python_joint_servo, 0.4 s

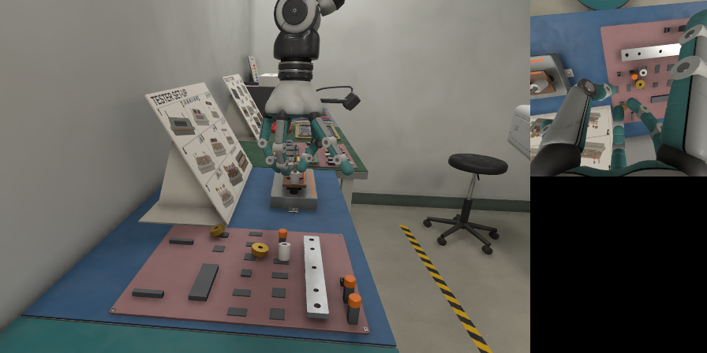R joints -16 27 108 8 45 -39, 542 165 144, -3 10 -100, 65 75 5, 26, tips 0 -21 146, 112 -36 130, 13 17 146, -12 17 147, -113 -37 129. Torso joints 694. Camera 358 720 322, 37 -87 -32, -92 -40 2
arm.servo_j([-0.279, 0.470, 1.887, 0.142, 0.790, -0.681])
arm.gripper.move(0.026)
arm.move_thumb(0.000, -0.021, 0.146)
arm.move_index(0.112, -0.036, 0.130)
arm.move_middle(0.013, 0.017, 0.146)
arm.move_ring(-0.012, 0.017, 0.147)
arm.move_little(-0.113, -0.037, 0.129)
torso.move(0.694)

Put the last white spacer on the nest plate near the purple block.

arm.servo_j([-0.384, 0.571, 1.871, 0.292, 0.706, -1.022])
arm.move_thumb(0.000, -0.022, 0.146)
arm.move_middle(0.012, 0.017, 0.146)
arm.move_ring(-0.012, 0.017, 0.146)
arm.move_little(-0.112, -0.037, 0.129)
